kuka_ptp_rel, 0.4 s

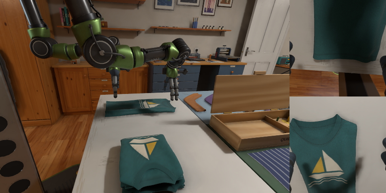R joints 16 11 86 38 -85 107, 556 -287 99, 0 0 -100, -53 -84 0, 126, tips 0 -74 146, 12 74 147, -12 74 146. L joints -38 1 98 40 -94 100, 350 -81 100, -1 0 -100, -54 -84 1, 126, tips 0 75 146, 12 -74 147, -12 -74 147. Torso joints 738. Base. Camera -39 -719 362, 64 67 -37, 73 -68 3

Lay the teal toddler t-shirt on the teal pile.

R: PTP_REL {A1 -1.30, A2 1.49, A3 -0.78, A4 -2.17, A5 -8.76, A6 -9.65}
R: GRIP(116.7)
R: SET_thumb({thumb_x 0.0, thumb_y 6.8, thumb_z 1.4})
R: SET_index({index_x 0.0, index_y -5.3, index_z 1.5})
R: SET_middle({middle_x 0.0, middle_y -6.4, middle_z 1.5})
L: PTP_REL {A1 0.75, A2 0.75, A3 -0.75, A4 -0.40, A5 -0.53, A6 -0.64}
L: GRIP(118.2)
L: SET_thumb({thumb_x 0.0, thumb_y -5.2, thumb_z 1.6})
L: SET_index({index_x 0.0, index_y 4.1, index_z 1.2})
L: SET_middle({middle_x 0.0, middle_y 3.4, middle_z 0.9})
